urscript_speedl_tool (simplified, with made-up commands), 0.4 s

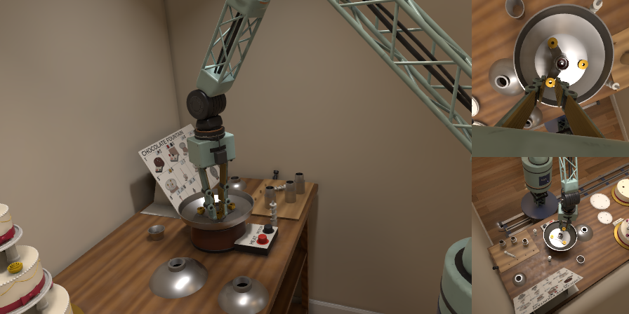R -96 522 1004, 0 100 0, 83 0 56, 25. Camera 665, -2 33 94, 100 7 0

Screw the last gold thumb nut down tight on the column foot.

speedl(in_tool([0.000, 0.001, 0.008, 0.00, 0.00, 0.00]), a=5)
rq_move(234)
